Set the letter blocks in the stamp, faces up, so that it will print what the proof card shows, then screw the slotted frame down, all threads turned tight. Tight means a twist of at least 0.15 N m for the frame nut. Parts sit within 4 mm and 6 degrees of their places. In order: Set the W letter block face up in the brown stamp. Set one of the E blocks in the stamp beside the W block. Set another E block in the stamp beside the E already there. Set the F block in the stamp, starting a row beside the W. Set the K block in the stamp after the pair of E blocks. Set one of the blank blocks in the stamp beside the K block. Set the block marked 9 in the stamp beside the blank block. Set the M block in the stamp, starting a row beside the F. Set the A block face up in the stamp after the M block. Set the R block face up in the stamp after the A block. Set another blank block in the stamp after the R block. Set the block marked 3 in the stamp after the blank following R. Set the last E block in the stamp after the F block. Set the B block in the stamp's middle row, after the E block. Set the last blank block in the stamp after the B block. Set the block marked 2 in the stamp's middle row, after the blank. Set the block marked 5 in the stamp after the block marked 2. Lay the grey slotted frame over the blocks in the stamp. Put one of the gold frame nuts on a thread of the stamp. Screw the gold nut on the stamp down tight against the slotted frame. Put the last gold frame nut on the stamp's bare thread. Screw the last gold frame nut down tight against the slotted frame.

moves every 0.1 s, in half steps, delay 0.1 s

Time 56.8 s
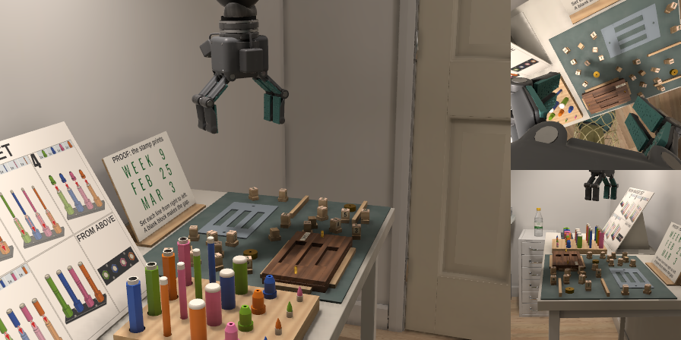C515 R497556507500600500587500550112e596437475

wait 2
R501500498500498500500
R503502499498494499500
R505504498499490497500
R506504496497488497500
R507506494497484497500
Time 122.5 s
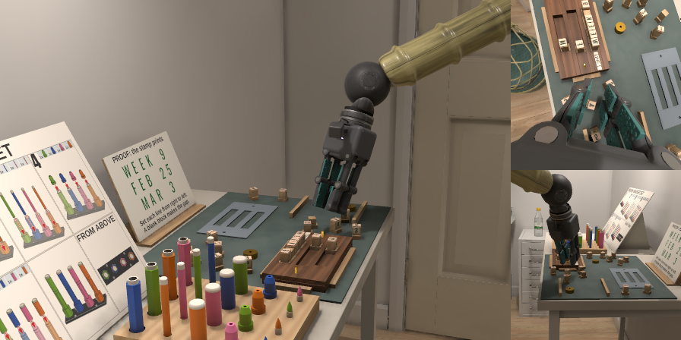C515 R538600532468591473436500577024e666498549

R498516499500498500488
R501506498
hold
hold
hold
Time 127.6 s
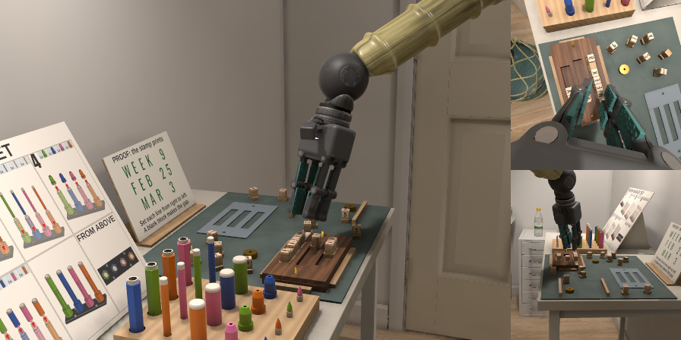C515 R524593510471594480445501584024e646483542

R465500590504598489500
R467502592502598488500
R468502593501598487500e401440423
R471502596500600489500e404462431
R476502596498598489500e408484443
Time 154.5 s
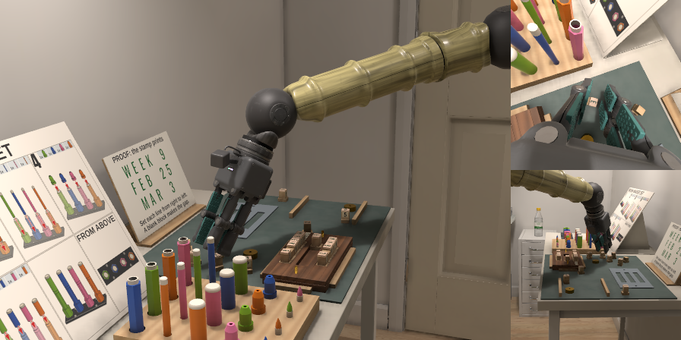C515 R485602495457586472446500584024e622527546

R501506498e500502500
Re502500501
hold
hold
R500496500
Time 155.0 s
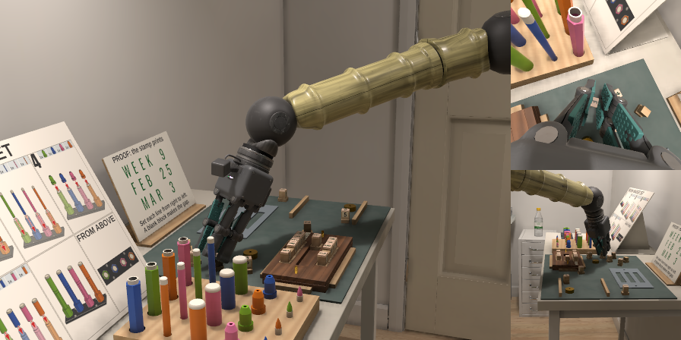C515 R485605495457586472446500584014e621528546

R500492500
R500478500
R500460500500502500500e506478500
R506446502502514501500e515458501
R514442503500528500500e519440501
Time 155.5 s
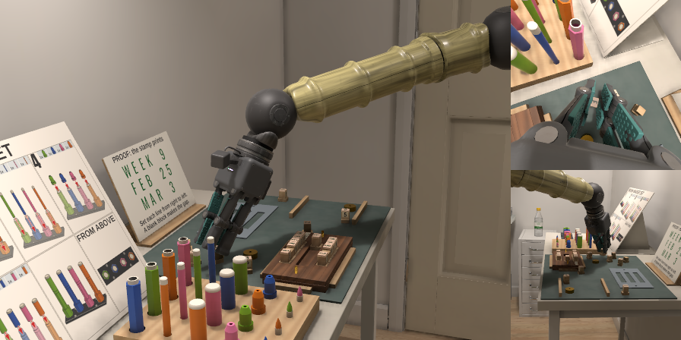C515 R485600495457586472446500584014e622526546

R520456503500542500500e520426497
R526476506501552498500e516426493
R529490509501556498500e512438492
R531494510500558500500e513468499
R531500508500558500500e505482498
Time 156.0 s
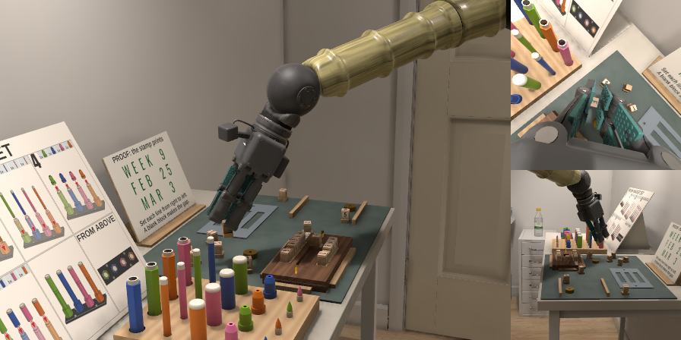C515 R491590497449586492484500599014e627508545

R532500510500562500500e496480494
R535500509500570500500e488480491
R541500510498576499500e479482488
R547500512499582497500e471486487
R551500511501588498500e460486482
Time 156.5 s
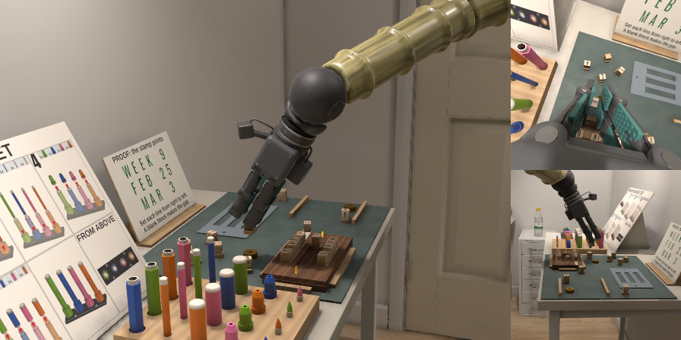C515 R501590499453585523544501590014e626503544

R553502508501592498500e454488480
R555502508501592498500e456494481
R557502507501592498500e458498482
R557500507499590497500e462502483
R552500503500584496500e470506488
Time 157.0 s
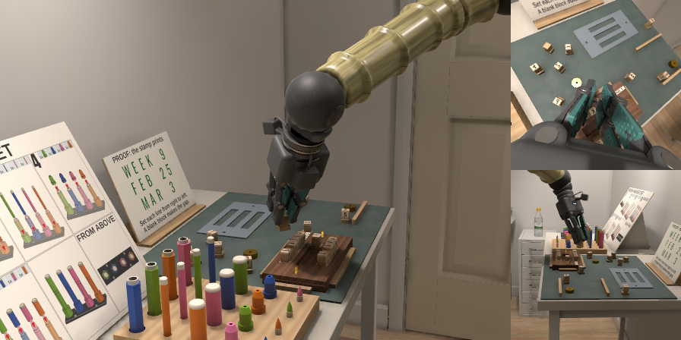C515 R515590502485585550596501526014e616501540

R547502501500574496500e477512493
R534512500499558497500e484518498
R523520500499540497500e489520500
R513518499501520498500
R505510498
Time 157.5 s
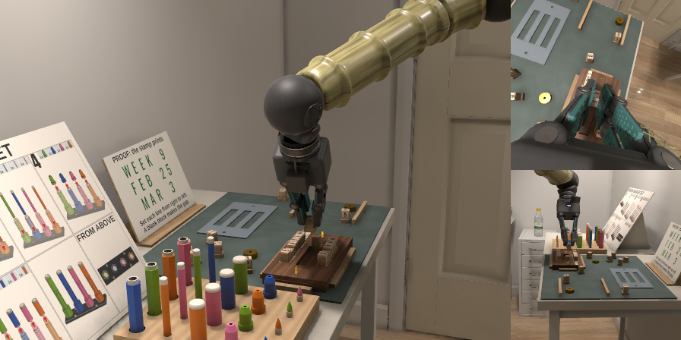C515 R526592503517586548594500467014e611504538

R501504498
R499504497498500499500
hold
R500500500
hold
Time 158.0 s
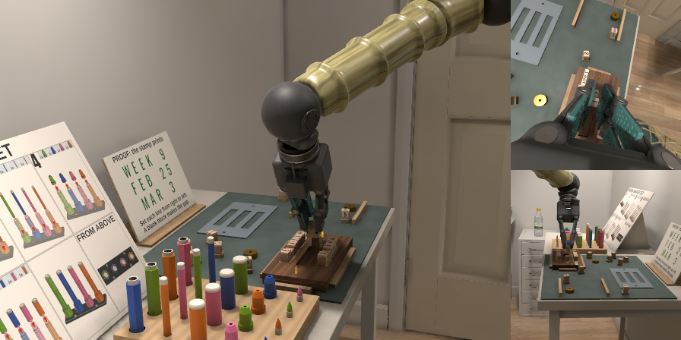C515 R527594503519586548593500464014e611505538

hold
hold
R501514498502500501500
R503528499504500500500
R503528499503498499500e493518502
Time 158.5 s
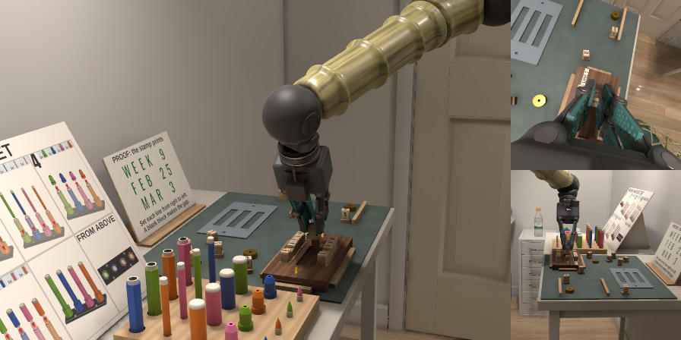C515 R527596503518585549593500464014e610506538

R500520500
R501514503
R501510503
R502506501
R500504500
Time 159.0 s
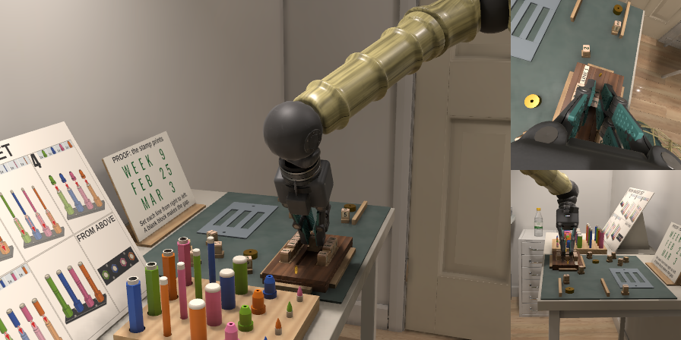C515 R527601503518585549594500465014e609509539

R500504500
hold
hold
hold
R500500500500500500503
hold
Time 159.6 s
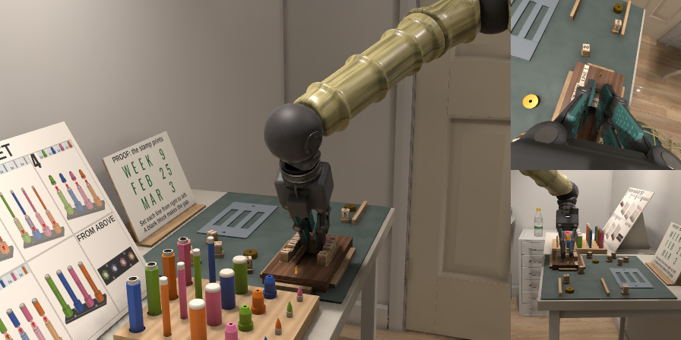C515 R527601503518585549594500465014e609509539

hold
hold
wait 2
R501476498
R500454500500498500507e513476501
R498452512500486500500e524474505
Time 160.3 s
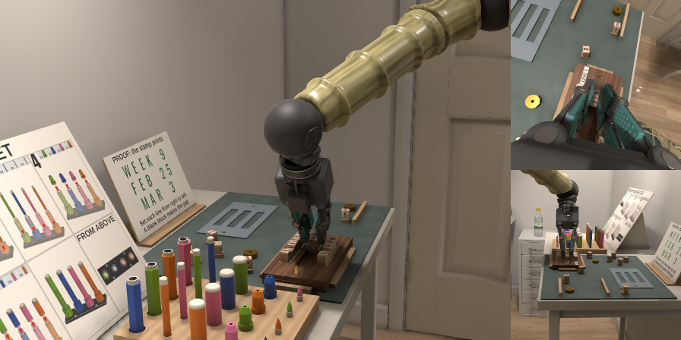C515 R527598504518585550594500465017e610508538

R495464530500470500500e537474510
R489482551497448501500e560480521
R485494567496428500500e583488530
R485498578496416500500e599492532
R482500579497412501500e609502534
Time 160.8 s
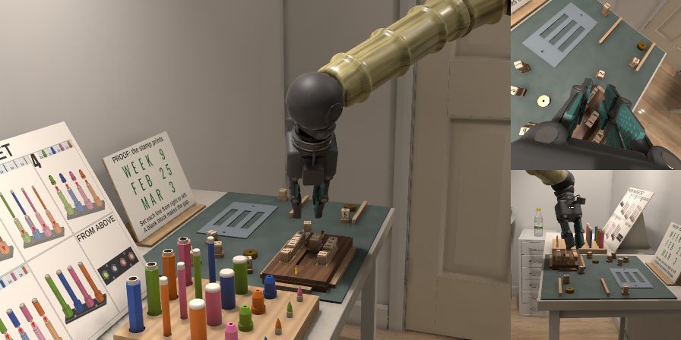C515 R525592516495586550600500510024e623502543

R483502577497412501500e611510530
R483502573498414499500e593482514
R486500565498420499500e567438494
R488498553498432499500e539424483
R490498548498440499500e521430478
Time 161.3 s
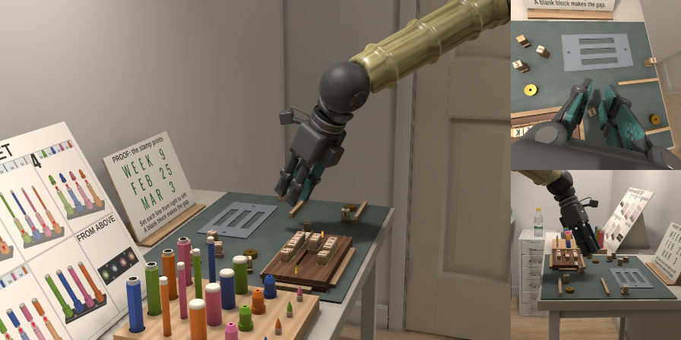C515 R520592535463587531564500577024e647496547

R491500546498444499500e510444480
R492498544498448499500e509468488
R493498540498450499500
R494500538501452498500
R496500539501452498500
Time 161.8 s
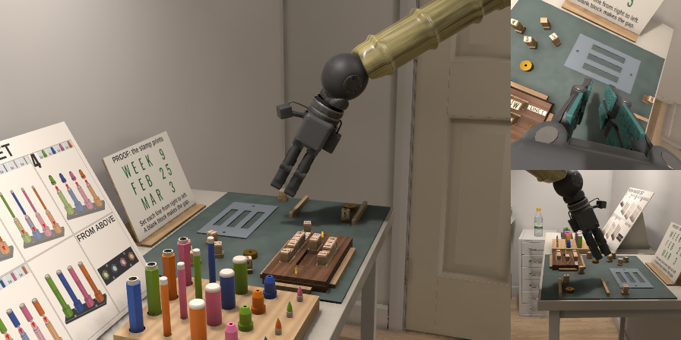C515 R518592547454588508518500598024e651487544

R494500538500452500500e528580528
R494500538500448500500e520586527
R495502541501446498500e505580521
R496502544501446498500e494572515
R495502545503440499500e477568510
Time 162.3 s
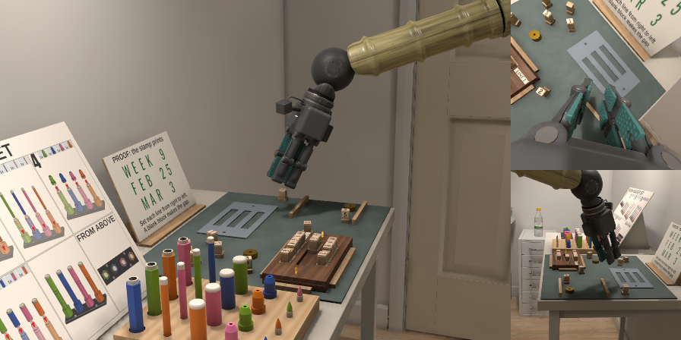C515 R517592558457589486471501596024e657507551

R496500550503434499500e464560505
R496500554503430499500e446552501
R497502559503426499500e429546494
R498504559503426499500e414538488
R498520549503440499500e420532486
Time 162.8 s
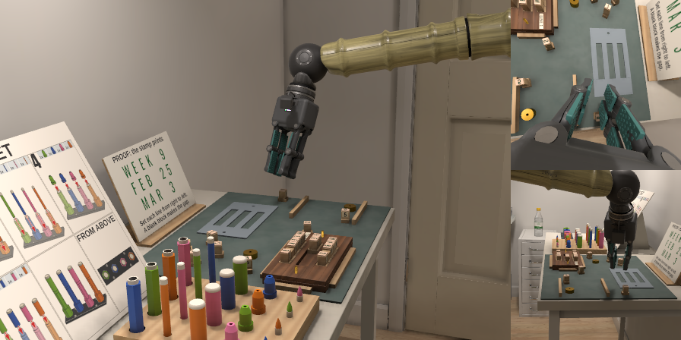C515 R516592573475590464419500558024e645523552

R499534532504460500500e444532489
R501528515504478500500e468520494
R500514504
hold
R498502499
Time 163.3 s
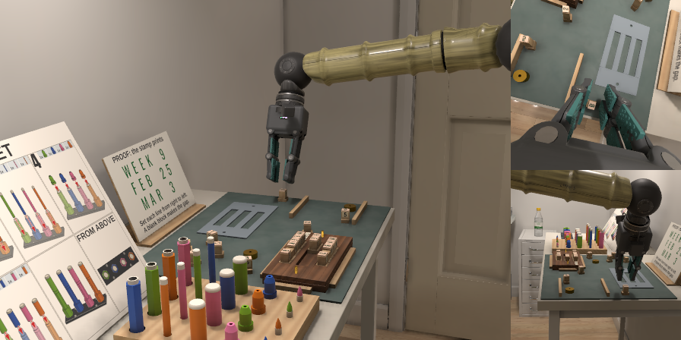C515 R516598579485590460406500535024e632530550

hold
hold
hold
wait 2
R501518498
R501536496500498500500
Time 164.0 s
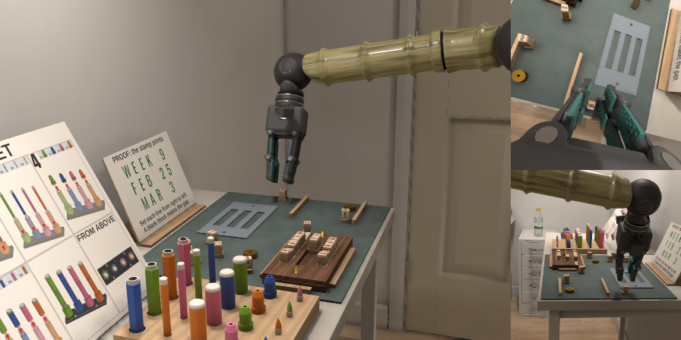C515 R516598579485591460406500535024e632529550

R501534498
R498516499500500500488
R499504497
hold
R500502500
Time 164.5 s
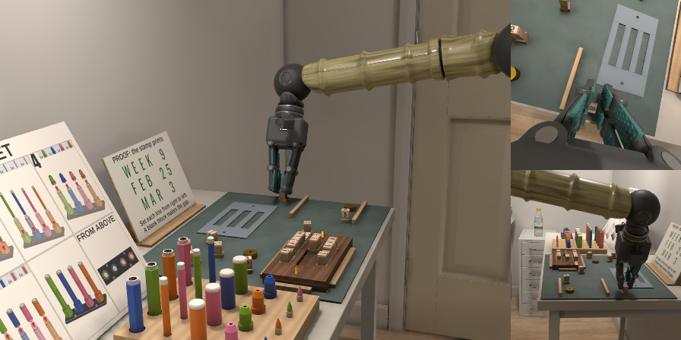C515 R516604579485591460406500535013e631532550

hold
R500500500
R500494500
R500478500
R500460496
R501444481e514472503
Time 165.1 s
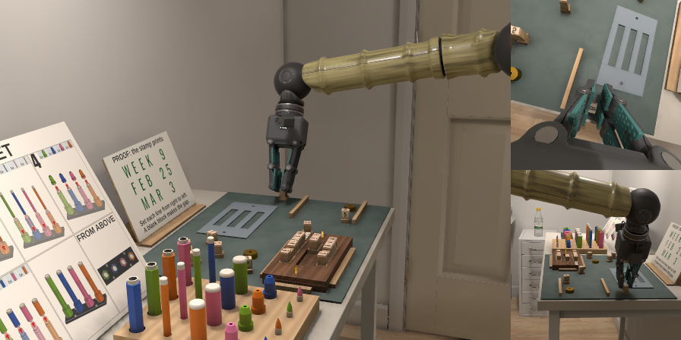C515 R516602579485591460406500535014e631531550

R504440463e526470506
R507456436e536468507
R510474412e544474508
R509488392e547484507
R510496384
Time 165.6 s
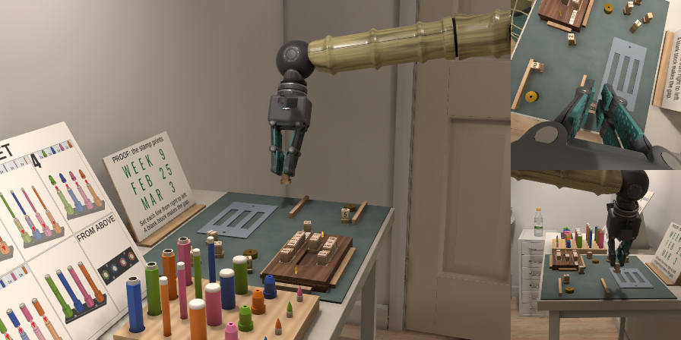C515 R517590565485591461406500535014e639523551

R513498378
R511498376e527482502
R511498378e519486501
R511500378e511488500
R510500380e503488499
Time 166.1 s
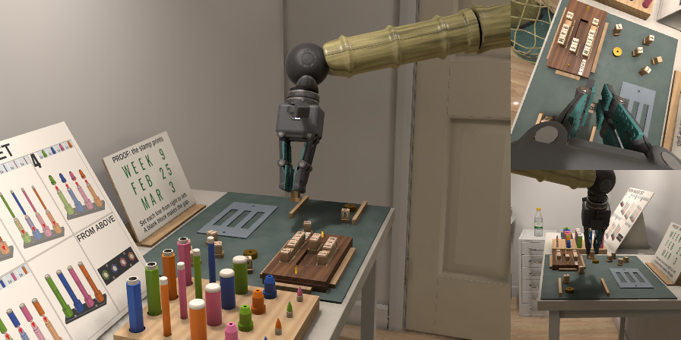C515 R521590533485591461406500535014e648517552

R511500382e499482497
R511500388e491486496
R508502400e491486496
R505514425e488494498
R504524450e487506499
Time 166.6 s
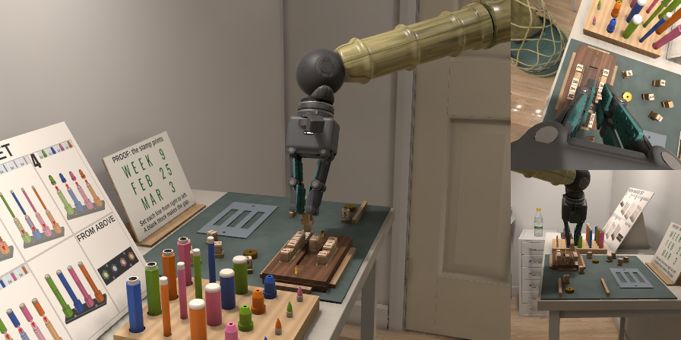C515 R524590502485591461406500535014e647513551

R501520475e491512501
R500512494
R500506500
hold
hold
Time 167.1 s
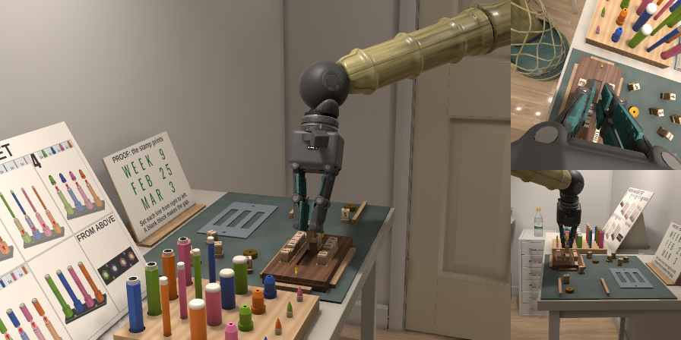C515 R524594495485591460406500535014e645514551

hold
hold
R498514499500502500500
R499526497503502499500
R501526498
R500518500
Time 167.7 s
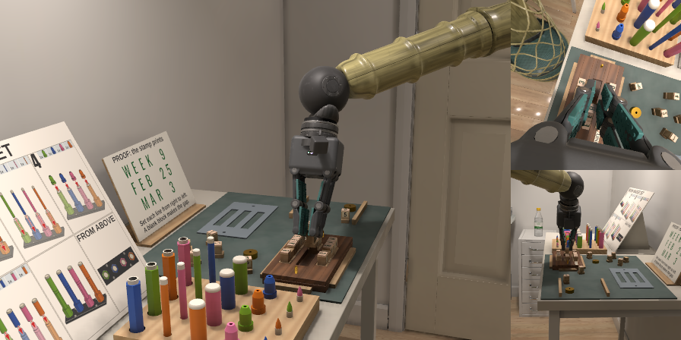C515 R524597495485591461407500536014e644515551

R499514502
R501510503
R501506503
R500504500500500500503
R500504500
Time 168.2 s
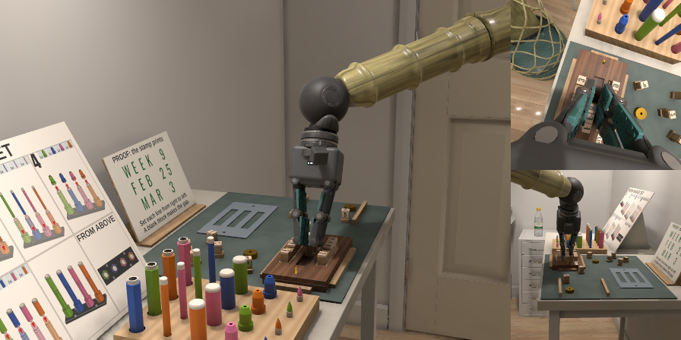C515 R524601496485591461407500536014e644516551

hold
hold
hold
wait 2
R500476500e504494500
R496454499500500500507e507482498
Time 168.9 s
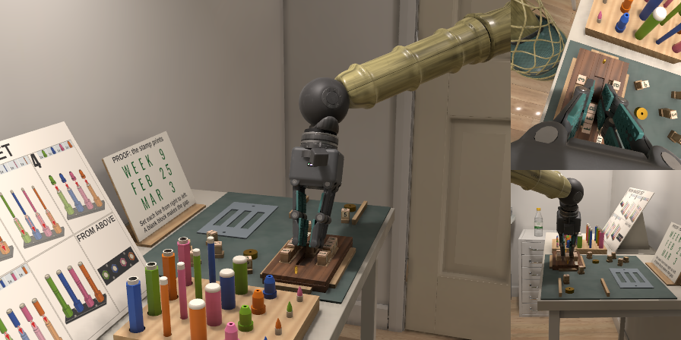C515 R524601496485591461407500536017e644516551

R481454504500496500500e489486496
R464466510498490499500
R438484517498484499500
R416496523497478501500
R400502526497474501500e402532477
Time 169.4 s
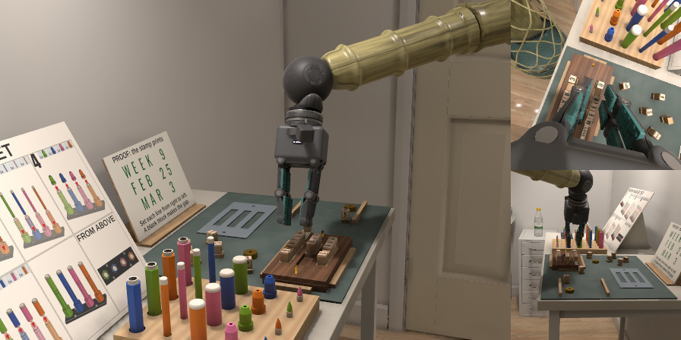C515 R516592498488591460404500529024e637515550

R390500528497472501500e390536468
R387500531499470502500e381536458
R387502531499470502500e378536449
R396502526499474502500e385526443
R407504524499476502500e393526439
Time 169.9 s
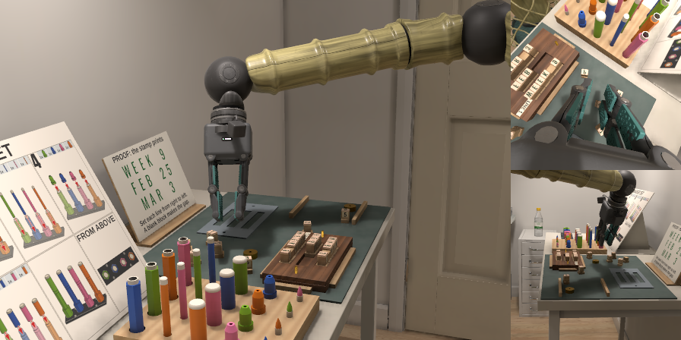C515 R488592506499589455400501502024e607524540

R430520520502482501500
R452538514502488501500
R476532508
R494516504
hold
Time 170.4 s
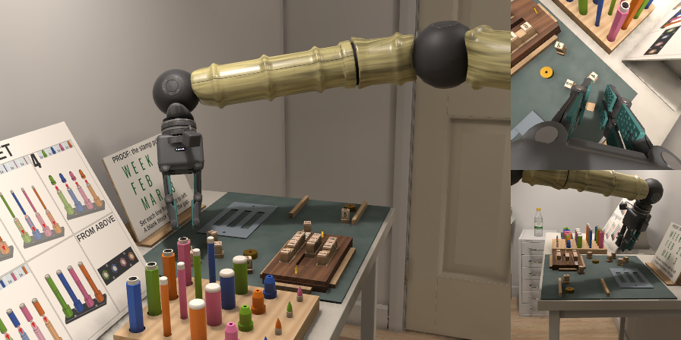C515 R471598510506589454401501487024e586531527

R502502501
R498502499500500500500
hold
hold
R502500501
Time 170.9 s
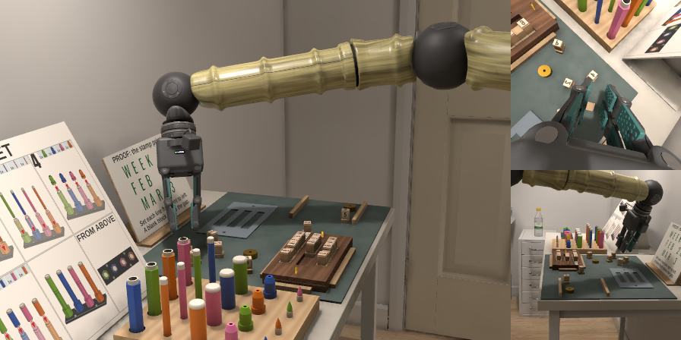C515 R471598510506589455401500487024e586532527

hold
hold
R502518501500498500500
R504534501
R502532501500498500500
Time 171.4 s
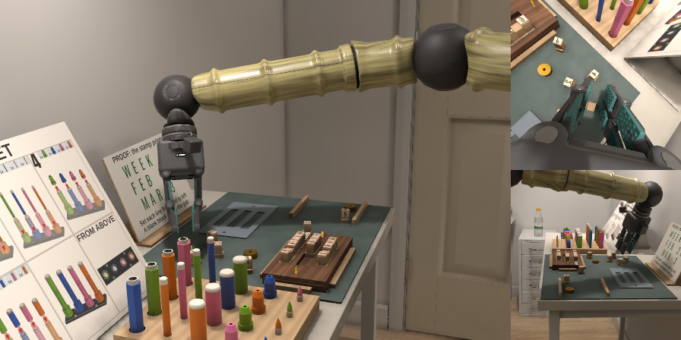C515 R471601511506589455401500487024e586532527

R500516500500498500488
R501504498
hold
hold
hold
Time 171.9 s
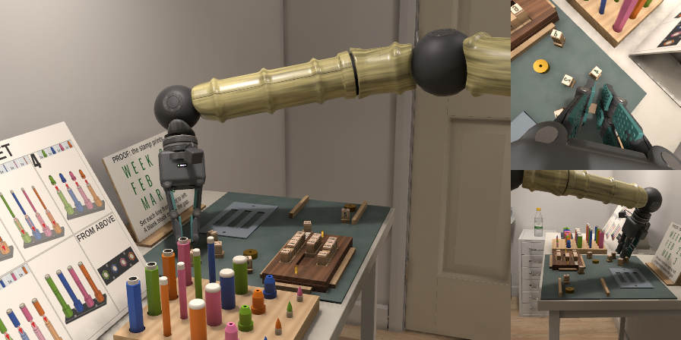C515 R471604511507589455401500486014e586535527

R500498500
R500494500
R500478500e503496503
R503460499500502500500
R516446493500506500500
R533442487500510500500
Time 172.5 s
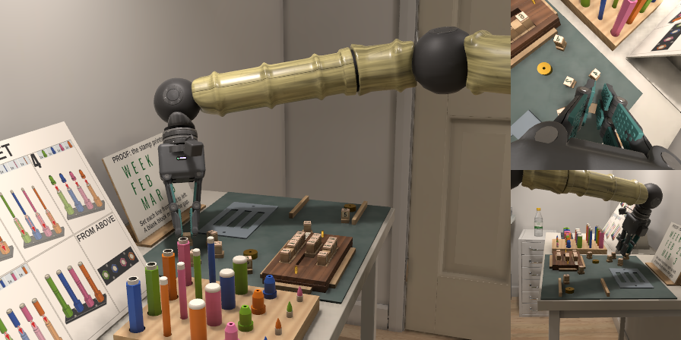C515 R472600511506589455401500486014e587533527

R558456477500516500500e574466548
R581474469500522500500e602470559
R598490463498526499500e616472560
R606494459498528499500e618474554
R609498456498530499500e621472547
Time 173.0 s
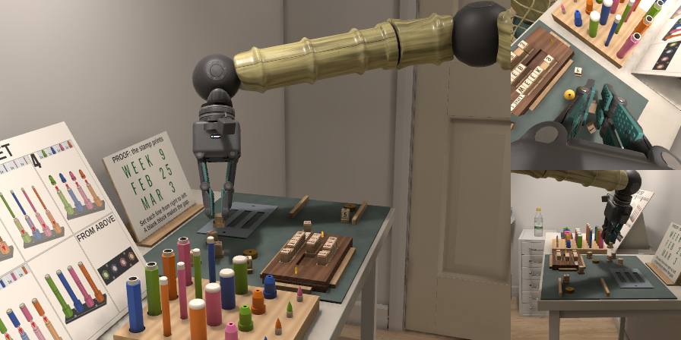C515 R489590504498589455400500503014e609523540

R608500458498530499500e616474538
R601500462498528499500e602478529
R588502466498526499500
R566516474498518499500
R546526481498512499500
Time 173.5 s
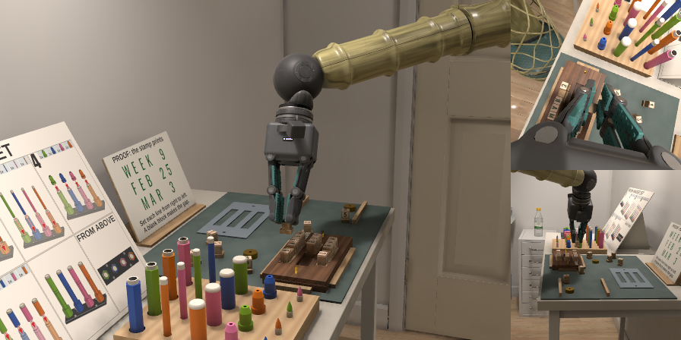C515 R516590493486589457405499530014e638515550

R523524492499506497500
R507512498
hold
hold
R500502500
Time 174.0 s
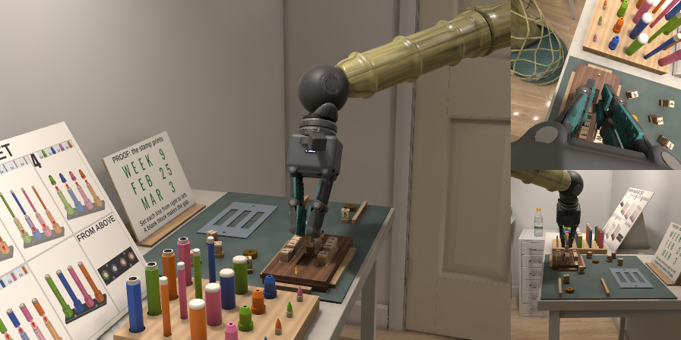C515 R523595491484589458407500536014e643515551

hold
hold
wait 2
R499502502498500499500
R499512502
R500522500e499516502
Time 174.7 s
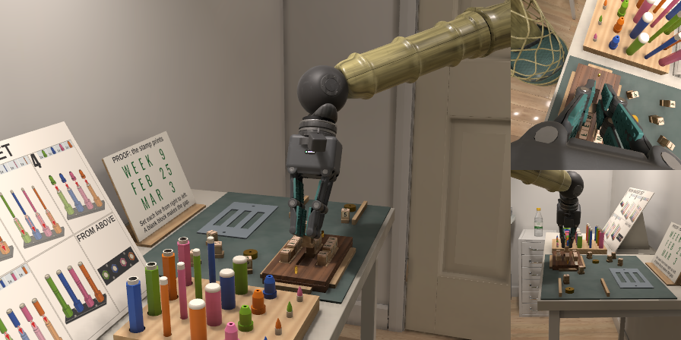C515 R523595491484589457406500535014e643515551

R500524500e499516502
R500520500e497514501
R501514503
R501510503
R501508503
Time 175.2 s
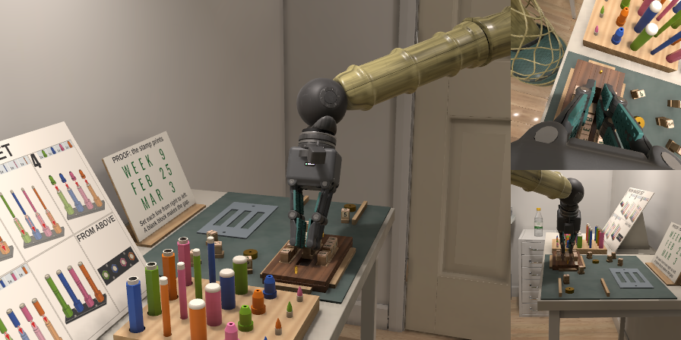C515 R523601492484589457406501535014e643519551

R500506500500500500503
hold
hold
hold
R500476500
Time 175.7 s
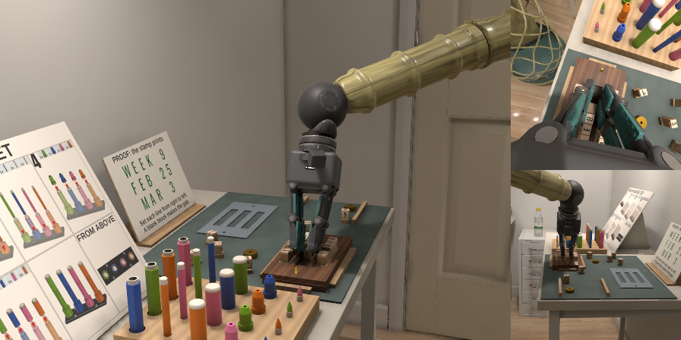C515 R523602492484589457407501535017e643520551

R498454499500502500507
R491452501500514500500e510468497
R481464505501532498500e506468496
R467480513501554498500e503452493
R460494515503570499500e491438486
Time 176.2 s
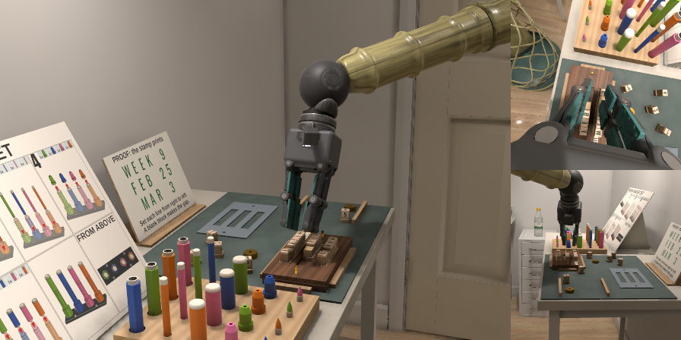C515 R520592493478589460414501551024e644513551

R458498514502572501500e482430480
R459500516500570500500e471422474
R463500518500568500500e460414465
R466500517503566499500e452412458
R466500515503564499500e443416452
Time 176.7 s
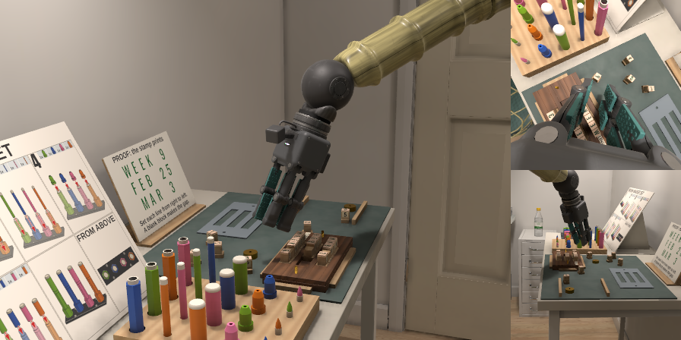C515 R509592498459589483464501593024e638494545

R468500516501562498500e438422448
R469500518500564500500e437432446
R469500518501566498500e437446448
R470498516501566498500e435464451
R467500519503574499500e436488465
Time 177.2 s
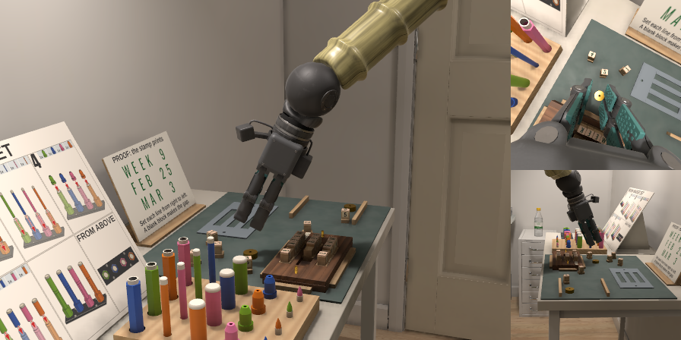C515 R500592503457590509523501597024e622475531

R462500522501586498500e422498459
R461502524501596498500e409494446
R462500522501600498500e404498437
R463500518501596498500e409508441
R468500517501588498500e421524455
